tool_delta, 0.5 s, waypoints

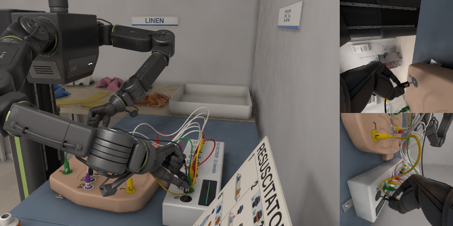R 32 326 540, 77 63 -2, 5 -4 100, 3, tips 13 27 104, 13 48 106, 5 37 56, -8 35 50, -18 34 45. L -247 345 851, -17 63 -76, 97 -2 -23, 3, tips 14 -27 105, 13 -48 106, 6 -37 56, -8 -35 49, -18 -34 45. Base. Camera 431, 0 30 95, 100 0 0

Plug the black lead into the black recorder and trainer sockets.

R505500505500500500497t501506499i501494498m500500500r500500500l500500500 L505500505500500500497t500494498i501507498m500500500r500500499l500500500 B500500500
